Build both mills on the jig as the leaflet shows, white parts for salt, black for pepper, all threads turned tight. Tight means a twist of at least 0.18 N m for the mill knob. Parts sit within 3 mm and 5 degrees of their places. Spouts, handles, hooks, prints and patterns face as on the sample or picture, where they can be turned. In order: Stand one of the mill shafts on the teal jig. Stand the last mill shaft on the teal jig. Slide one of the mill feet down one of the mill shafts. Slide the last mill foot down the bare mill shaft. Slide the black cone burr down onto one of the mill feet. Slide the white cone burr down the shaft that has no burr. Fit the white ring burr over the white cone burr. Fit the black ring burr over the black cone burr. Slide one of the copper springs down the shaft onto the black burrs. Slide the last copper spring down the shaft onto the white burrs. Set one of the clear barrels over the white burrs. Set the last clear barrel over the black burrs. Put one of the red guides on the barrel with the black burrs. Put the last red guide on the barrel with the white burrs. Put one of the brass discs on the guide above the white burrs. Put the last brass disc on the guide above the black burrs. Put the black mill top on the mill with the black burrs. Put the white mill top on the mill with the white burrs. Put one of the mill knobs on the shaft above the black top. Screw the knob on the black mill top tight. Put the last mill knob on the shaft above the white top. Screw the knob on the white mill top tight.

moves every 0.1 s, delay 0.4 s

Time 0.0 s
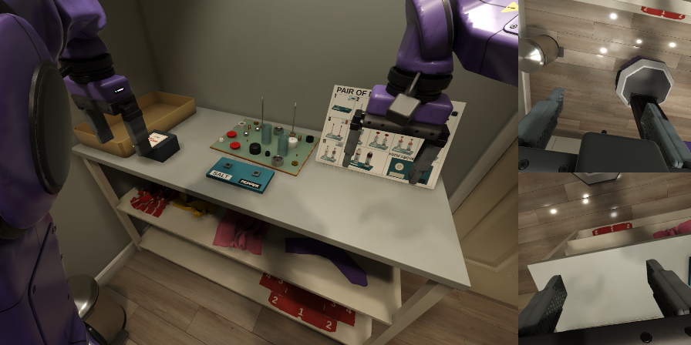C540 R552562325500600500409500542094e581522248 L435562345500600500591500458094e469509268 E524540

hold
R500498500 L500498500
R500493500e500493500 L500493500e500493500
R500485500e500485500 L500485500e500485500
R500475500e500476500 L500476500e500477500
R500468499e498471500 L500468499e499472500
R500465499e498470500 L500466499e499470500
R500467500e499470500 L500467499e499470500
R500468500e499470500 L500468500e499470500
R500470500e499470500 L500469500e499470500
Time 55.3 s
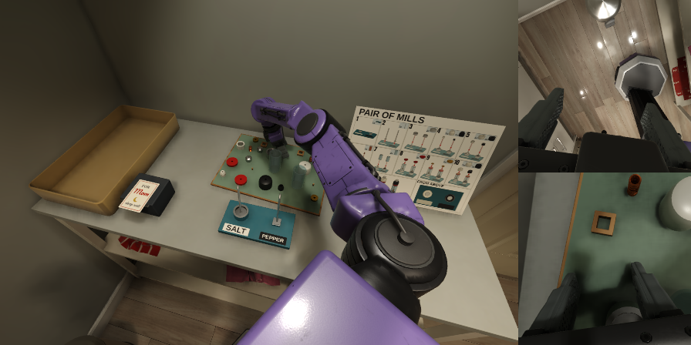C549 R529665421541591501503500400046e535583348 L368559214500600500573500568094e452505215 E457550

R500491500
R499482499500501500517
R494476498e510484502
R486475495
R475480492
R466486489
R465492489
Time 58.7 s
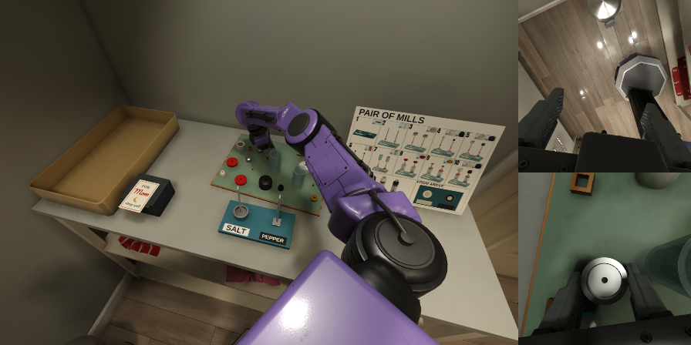C549 R516665416540592501503500400050e530582347 L368559214500600500573500568094e452505215 E457550

R500476500
R500459500
R500447499e521466504
R500446496e522467503
R500450493499501500500e521471501
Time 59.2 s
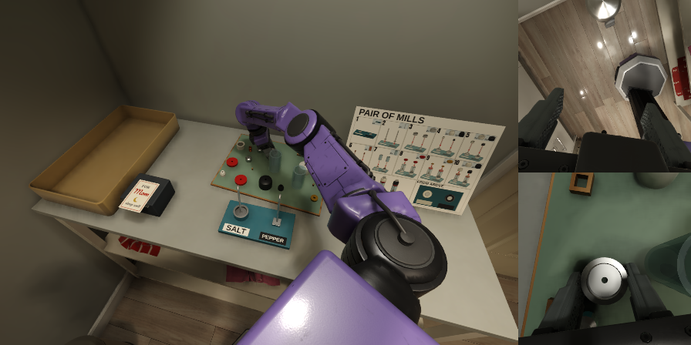C549 R515664416540592501502500400049e530582347 L368559214500600500573500568094e452505215 E457550

R501456485499502499500
R501460476499503499500
R501463464500504499500
R501465453500505500500
R501467442500506500500
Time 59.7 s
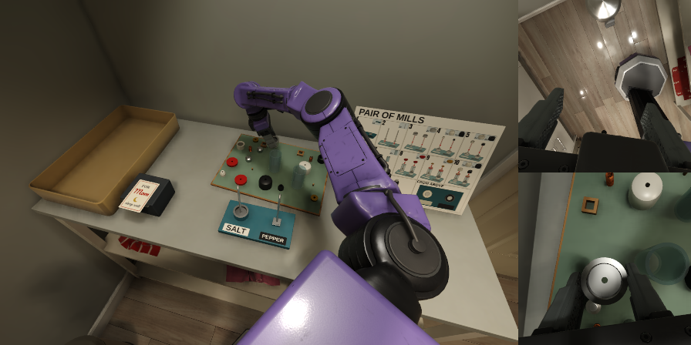C549 R515645414540592501501500400049e539569348 L368559214500600500573500568094e452505215 E457550

R501469434499507500500e545476488
R501472428499508500500
R501474426498508500500
R500476424498508499500
R501477423498508499500
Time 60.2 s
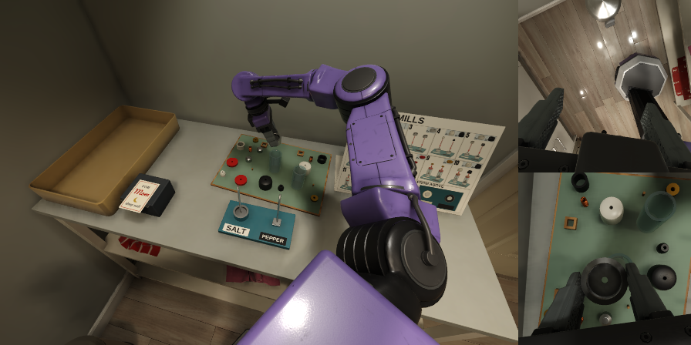C549 R516632398540592499495501400049e554557345 L368559214500600500573500568094e452505215 E457550

R501479422499508499500e528489485
R501480422499508499500e526491486
R501483423499507500500
R501485426499507499500
R501491434
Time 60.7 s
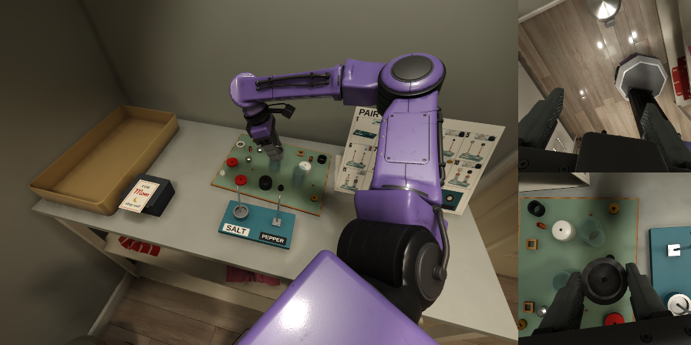C549 R516622370540592495485501401049e568550340 L368559214500600500573500568094e452505215 E457550

R501497446499505499500
R500506463
R500512478
R500512489499501500500
hold
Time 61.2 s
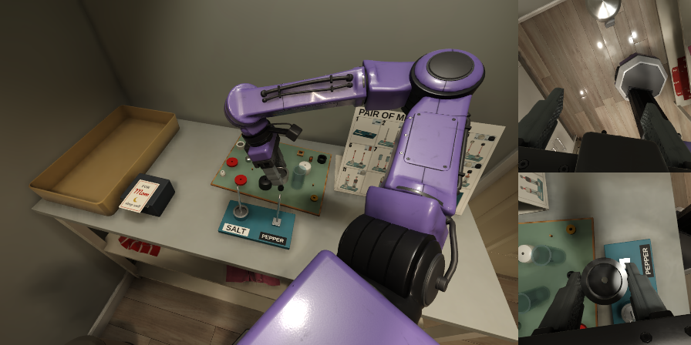C549 R516617345539592492479501402049e574548336 L368559214500600500573500568094e452505215 E457550

hold
hold
hold
hold
hold
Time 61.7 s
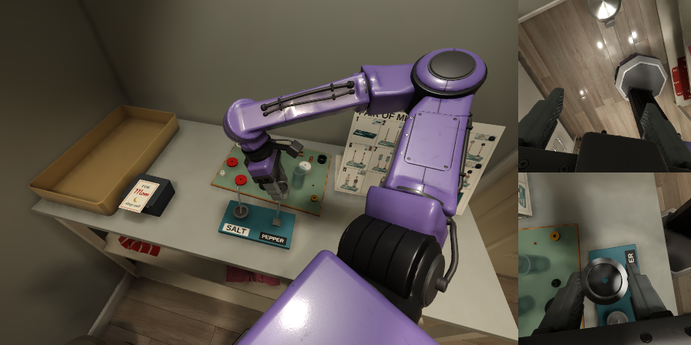C549 R516620337540591490476500403049e575547335 L368559214500600500573500568094e452505215 E457550

R501500501
R501501500
R501502500
R501504500
R500506500
R500507500
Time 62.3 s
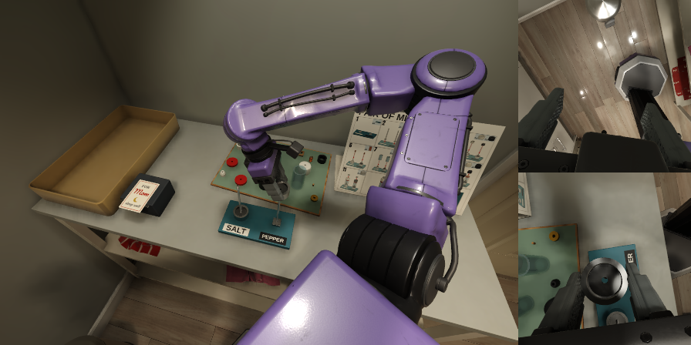C549 R516621337539591490476500403049e575548335 L368559214500600500573500568094e452505215 E457550

R500507500
R500507500e502506502
R500507500
R500508500
R500508500
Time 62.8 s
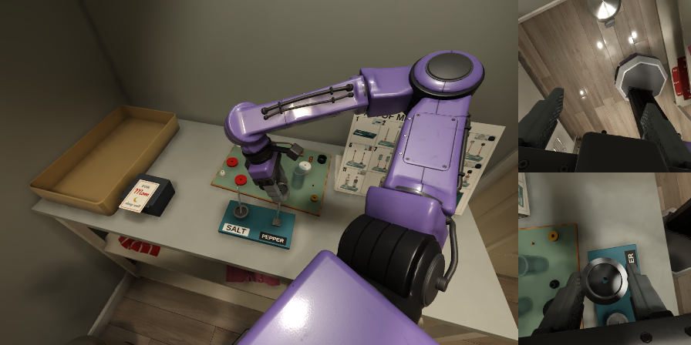C549 R516623338540591490476500403049e574549336 L368559214500600500573500568094e452505215 E457550

R500508499
R500507499
R500507499
R500505500
hold
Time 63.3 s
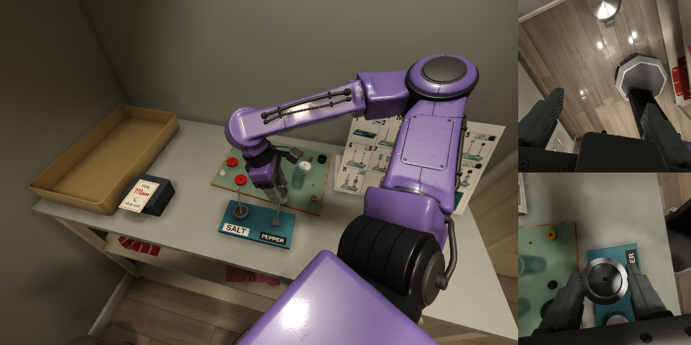C549 R516625338539591490476500403049e574550337 L368559214500600500573500568094e452505215 E457550

hold
hold
hold
R500508500
R500518499
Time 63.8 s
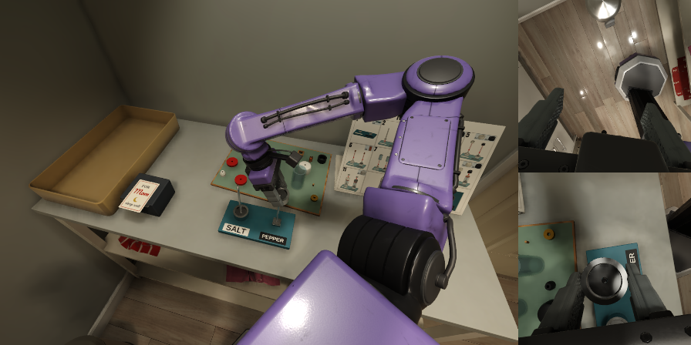C549 R516627338539591490476500403049e574551337 L368559214500600500573500568094e452505215 E457550

R500532500
R500542500e489516510
R500549500
R500553500
R500554499
R500552499
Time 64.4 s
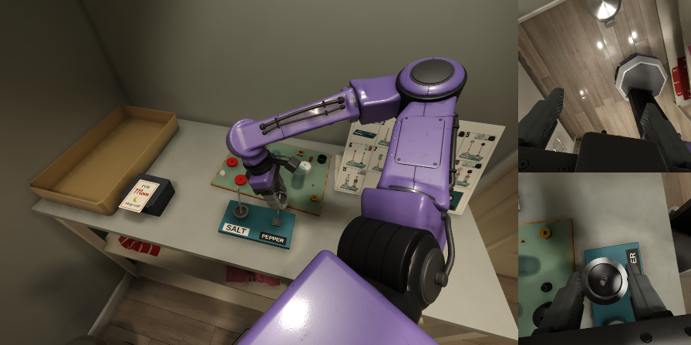C549 R516635338540591490476500403049e572553339 L368559214500600500573500568094e452505215 E457550

R500545499e485517509
R500537500
R500527500
R500519500
R500511500500500501500
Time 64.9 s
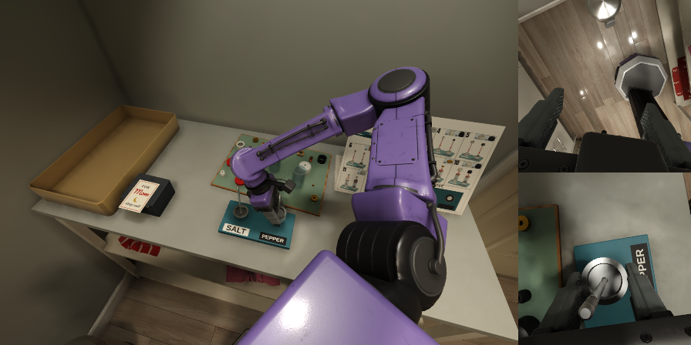C549 R516655337540591490476500403049e564559344 L368559214500600500573500568094e452505215 E457550

hold
hold
hold
hold
R500500500500500500515
